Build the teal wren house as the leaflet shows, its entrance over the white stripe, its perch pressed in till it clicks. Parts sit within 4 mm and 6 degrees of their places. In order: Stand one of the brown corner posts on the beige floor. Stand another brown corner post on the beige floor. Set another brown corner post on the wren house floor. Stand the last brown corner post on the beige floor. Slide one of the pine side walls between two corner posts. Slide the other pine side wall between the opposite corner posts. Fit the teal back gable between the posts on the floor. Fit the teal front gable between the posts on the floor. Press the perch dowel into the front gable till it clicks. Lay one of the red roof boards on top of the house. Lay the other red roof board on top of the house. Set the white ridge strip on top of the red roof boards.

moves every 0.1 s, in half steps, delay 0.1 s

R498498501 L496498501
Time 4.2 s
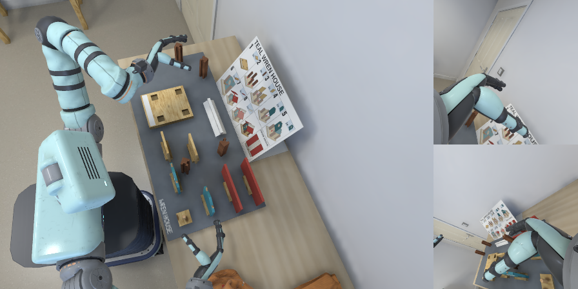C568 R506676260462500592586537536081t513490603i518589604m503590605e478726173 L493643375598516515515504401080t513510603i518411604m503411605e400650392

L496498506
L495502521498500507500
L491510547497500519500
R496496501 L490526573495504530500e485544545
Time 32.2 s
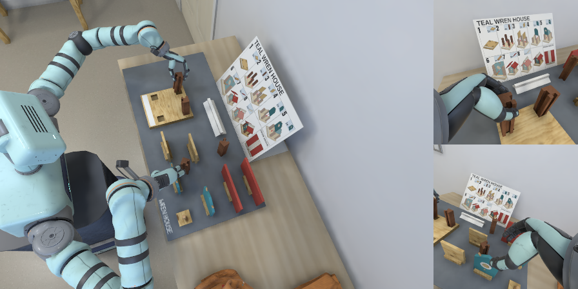C568 R480691304489589544597500524049t513509604i518570605m504570605e465685212 L484723413511578438407487467024t513482605i518446606m504444605e386709438

hold
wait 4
L501498497503498501500
L505500496504496500500
hold
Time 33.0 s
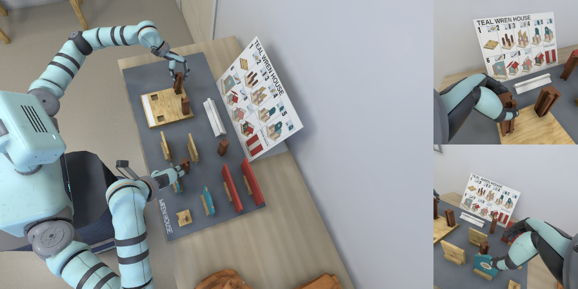C568 R480691304489589544597500524049t513509604i518570605m504570605e465685212 L485724412512579439407487466024t513482605i518446606m504444605e387709438

L499500498
L501502497
L506504493
L508504493
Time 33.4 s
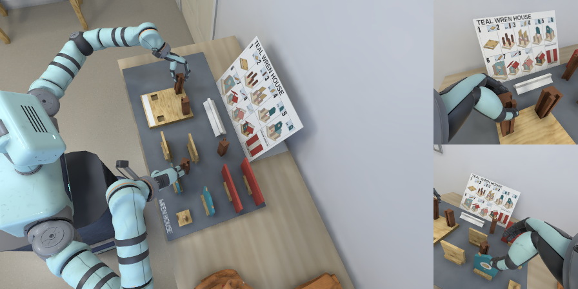C568 R480691304489589544597500524049t513509604i518570605m504570605e465685212 L486725412512579440407488465024t513482605i518446606m504444605e387709438

L507504495
L494504500496500491500
L479502506491500482500e470532505
L474502510490502480500
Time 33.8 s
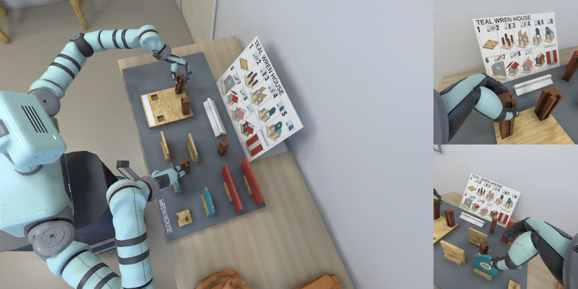C568 R480691304489589544597500524049t513509604i518570605m504570605e465685212 L486726412516577438407491465024t513482605i518446606m504444605e387711438

L477504511491502482500
L485502506494500490500
L494498500499500496500
hold
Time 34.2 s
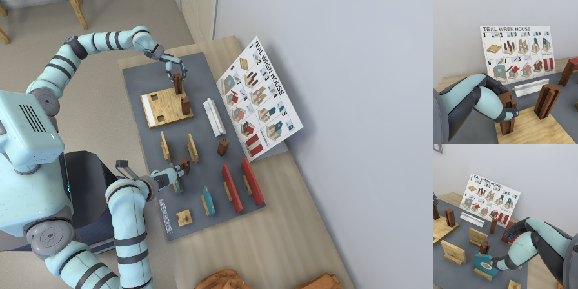C568 R480691304489589544597500524049t513509604i518570605m504570605e465685212 L482727414523572434406499466024t513482605i518446606m504444605e379717439

hold
hold
hold
hold
L499502498
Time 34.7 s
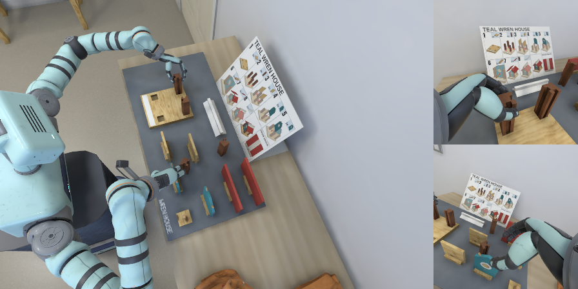C568 R480691304489589544597500524049t513509604i518570605m504570605e465685212 L482727414523572434406499466024t513482605i518446606m504444605e379717439

L497508499499502498500
L497506499
hold
hold
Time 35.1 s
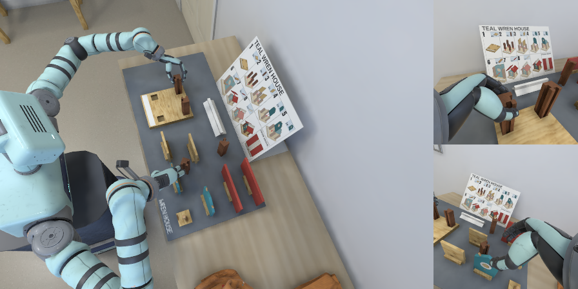C568 R480691304489589544597500524049t513509604i518570605m504570605e465685212 L483729414523571434406500467024t513482605i518446606m504444605e379718439

L497496499
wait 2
Lt500496499i500503499m500501500
Lt499500500i500501500m500501500
Lt500501500i500499500m500499500
Lt500501500i500498500m500498500
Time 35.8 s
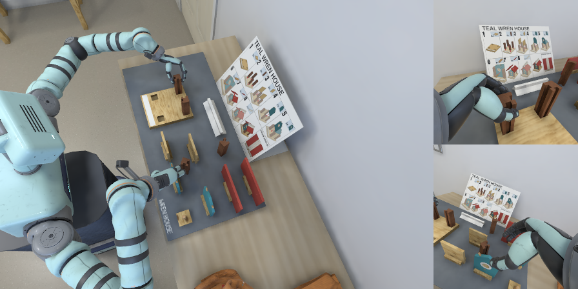C568 R480691304489589544597500524049t513509604i518570605m504570605e465685212 L482729414523571434406500467025t512482605i518445606m504444605e379718439

Lt501502500i500497500m500497500
Lt501503500i500497500m500497500
Lt500504500i500491500m500494500
Lt500502500i500493500
Lt500500499m500496500
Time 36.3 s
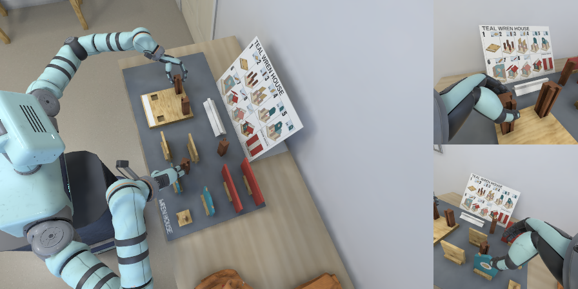C568 R480691304489589544597500524049t513509604i518570605m504570605e465685212 L482729414523571434406500467033t513486605i518440606m503440605e379718439

Lt500499500i500499499
hold
hold
hold
L494482511t500501500i500499500m500498500
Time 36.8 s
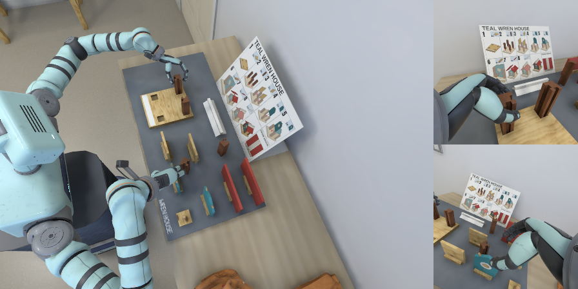C568 R480691304489589544597500524049t513509604i518570605m504570605e465685212 L482729414523571434406500467037t513486605i518436605m503436605e379718439

L493466520t500503500i500497500m500497500
L501450504503496503500t500504500i500496500m500496500
L516440476509492505500t500502500i500498500m500498500
L534452446514490507500t500503500i500497500m500497500
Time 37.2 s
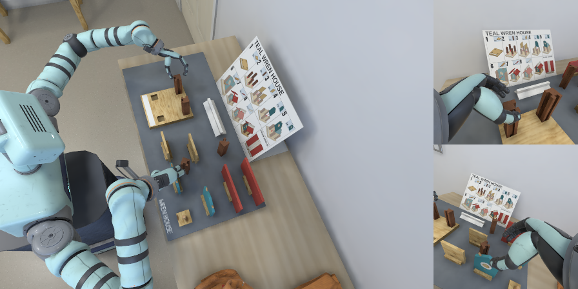C568 R480690304489589544597500524049t513509604i518570605m504570605e465685212 L483721415523573436406499465043t513488605i518433605m503432605e379714439

L548468421516490507500m500498500
L555482410516488507500
L554490408516488507500
L554492408516488507500
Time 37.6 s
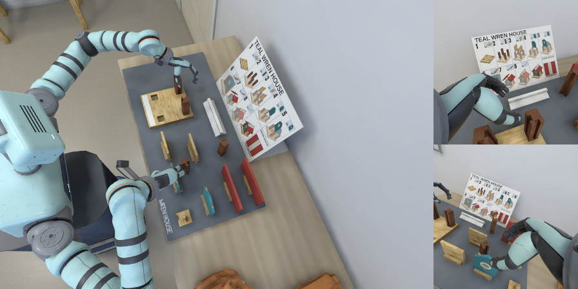C568 R480691304489589544597500524049t513509604i518570605m504570605e465685212 L494716399523581446410497457047t512491605i518430605m503430605e394707436

L554494408516488507500e595480445
L553496406516488507500e593480435
L554496408516488507500e589474426
L554500408516488507500
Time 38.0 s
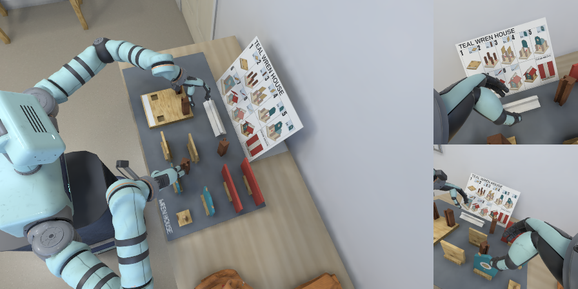C568 R480691304489589544597500524049t513509604i518570605m504570605e465685212 L507715379522588458414497449048t512491605i518430605m503430605e413702425

L554506408516488507500
L552510408516488507500e570462399
L551514411514490507500e561458392
L546512420513490506500e551466389
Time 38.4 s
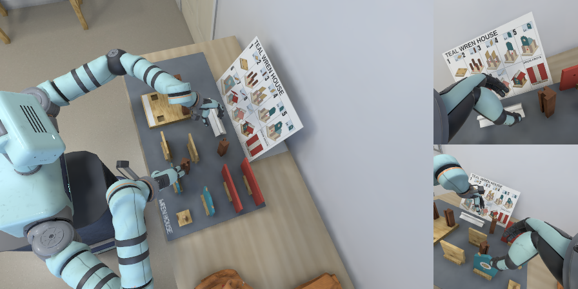C568 R480691304489589544597500524049t513509604i518570605m504570605e465685212 L519718360519594470419498441048t512491605i518430605m503430605e430694405

L540512433512490504500
L528510450510494503500
L515508468505496502500
L505504485
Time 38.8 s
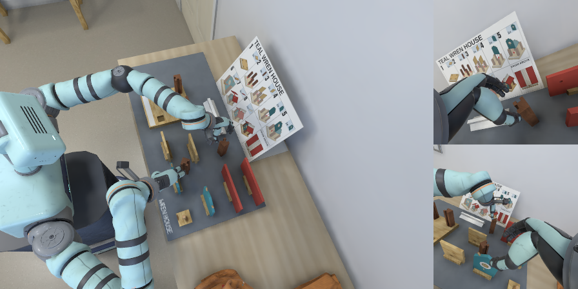C568 R480691304489589544597500524049t513509604i518570605m504570605e465685212 L528720346517596479423500437048t512491605i518430605m503430605e439688384

hold
hold
hold
hold
hold
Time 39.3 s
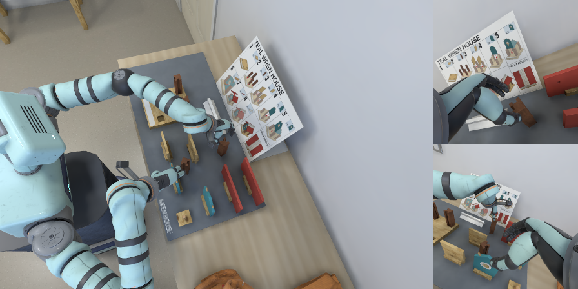C568 R480691304489589544597500524049t513509604i518570605m504570605e465685212 L528721345517596480423500436048t512491605i518430605m503430605e440688380

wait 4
L497496503
L495496504
hold
hold
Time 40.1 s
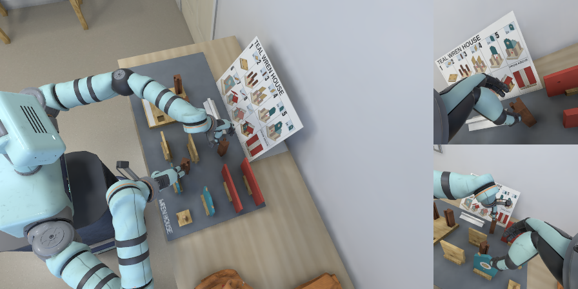C568 R480691304489589544597500524049t513509604i518570605m504570605e465685212 L528721346517596480423500436048t512491605i518430605m503430605e440688381

hold
L498508501
L499522498502502499500t500498500i500502500m500502500e505504491
L500528496t500495500i500503500
L502526495t500497500i500502500m500502500
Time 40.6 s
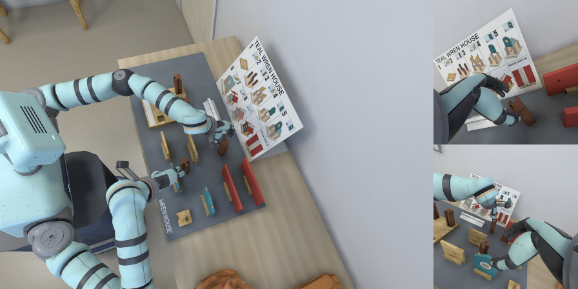C568 R480691304489589544597500524049t513509604i518570605m504570605e465685212 L528724345517597480423500436047t512491605i518431605m503431605e440689381

L500522496t500497500i500502500
L499516496t500494499i500505500m500503499
L497508499t500501500i500501500m500501500
Lt500502500
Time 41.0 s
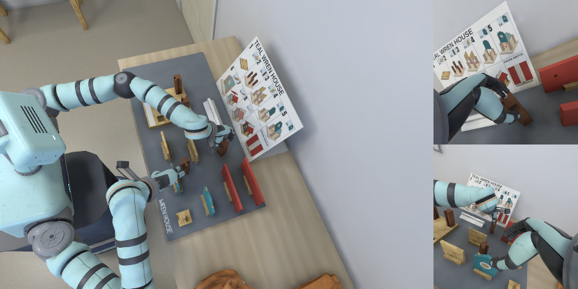C568 R480691304489589544597500524049t513509604i518570605m504570605e465685212 L529729344517597480423500437040t513486604i518434605m503433605e440691380

hold
Lt500497500i500503500m500503500
Lt500495500i500505500m500505500
Lm500505500
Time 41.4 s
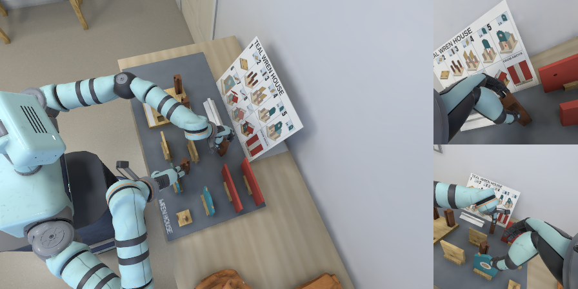C568 R480691304489589544597500524049t513509604i518570605m504570605e465685212 L529730344517597480423500437038t513486604i518436605m503435605e441692380

Lt500496500i500505500m500505500
Lt500496500i500504500m500505500
Lt500496500i500504500m500505500
Lt500496500i500504500m500505500
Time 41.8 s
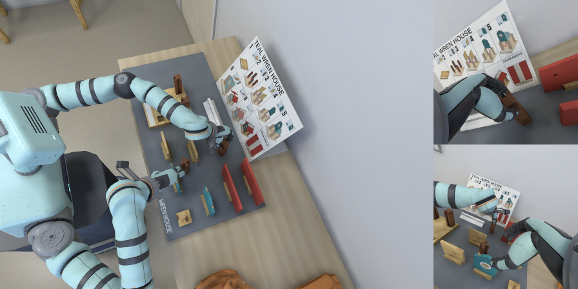C568 R480691304489589544597500524049t513509604i518570605m504570605e465685212 L529730344517597480423500437027t513481605i518441605m503441605e441692380

Lt500501500i500504500m500501500
Lt500496499i500501499m500501499
Lt501492498i500503499m500502499
Li500502499
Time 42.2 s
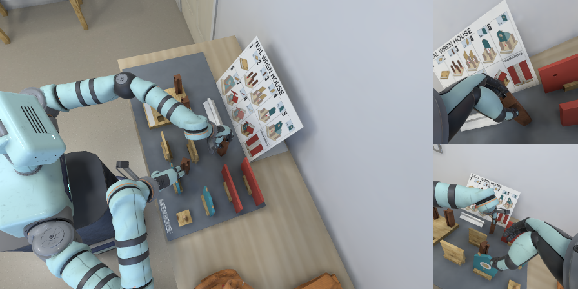C568 R480691304489589544597500524049t513509604i518570605m504570605e465685212 L529730344517597480423500437025t513481605i518443605m503443605e441692380

Li499503500
Li499504499m500503499
hold
Lt500494499i500504499
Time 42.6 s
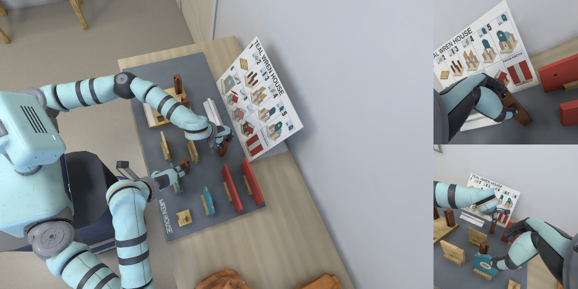C568 R480691304489589544597500524049t513509604i518570605m504570605e465685212 L529730344517597480423500437024t513480604i517443605m503443605e441692380

L496492501
L496478501
L491460506
L475444514498504501500
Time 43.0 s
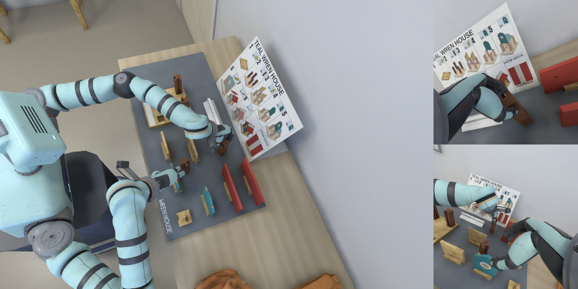C568 R480691304489589544597500524049t513509604i518570605m504570605e465685212 L529727344517597480423500437024t513480604i518443605m503443605e440690379

L460434524496508501500
L448428531494510502500
L441422536494512502500
L436426540494512502500
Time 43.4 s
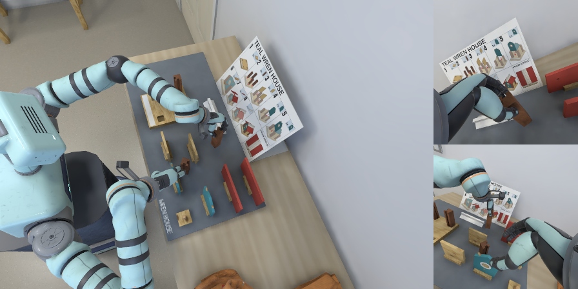C568 R480691304489589544597500524049t513509604i518570605m504570605e465685212 L521713349515596477419498442024t513480604i518443605m503443605e436683389

L430434541494512502500e461480565
L425448545493514505500
L419462551493514505500
L414478554495512504500
